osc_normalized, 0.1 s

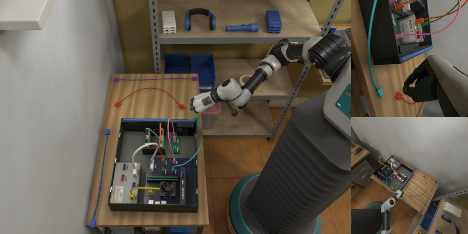R 325 -476 99, 0 -52 -85, 100 1 0, 0, tips 15 40 124, 17 52 126, 6 43 74, -10 40 66, -21 39 60. Base. Camera 842 226 1215, -29 -52 -81, -87 50 0

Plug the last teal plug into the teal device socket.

[-0.012, -0.011, -0.029, -0.045, -0.005, -0.015, 1.00, 0.000, -0.010, 0.000, -0.001, 0.012, 0.000, 0.000, 0.000, 0.000, 0.000, 0.000, 0.000, 0.000, 0.000, 0.000, 0.000, 0.000, 0.000]
